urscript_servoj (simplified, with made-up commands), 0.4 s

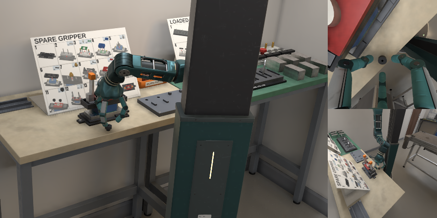R joints -97 -3 102 -34 -78 -121, 102 325 46, 0 0 -100, -78 -63 0, 50, tips 0 -33 152, 29 17 153, -29 17 152. Torso joints 836. Base. Camera -1447 372 821, 90 -14 -42, -12 -99 8
servoj([-1.6912, -0.0440, 1.7824, -0.5937, -1.3649, -2.1171])
rq_move(169)
set_thumb([0.000, -0.033, 0.152])
set_index([0.029, 0.017, 0.153])
set_middle([-0.029, 0.017, 0.152])
set_torso([0.836])
set_base([0.000, 0.000, 0.0000])

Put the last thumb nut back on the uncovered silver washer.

servoj([-1.6911, -0.0459, 1.7681, -0.5957, -1.3500, -2.1054])
rq_move(168)
set_thumb([0.000, -0.033, 0.153])
set_base([0.000, 0.000, 0.0003])
